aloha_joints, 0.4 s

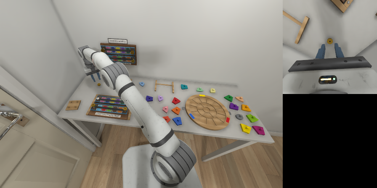R joints -32 60 42 0 78 6, 686 390 889, 1 1 -100, -44 90 0, 31. Torso joints 415. Base. Camera 2 138 1444, 65 -10 -75, -15 -99 0
[-0.557, 1.046, 0.733, 0.001, 1.353, 0.103, 0.28, 0.415, 0.000, 0.000, 0.000]

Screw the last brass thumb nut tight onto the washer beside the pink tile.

[-0.556, 1.067, 0.745, 0.000, 1.322, 0.090, 0.28, 0.415, 0.000, 0.000, 0.000]
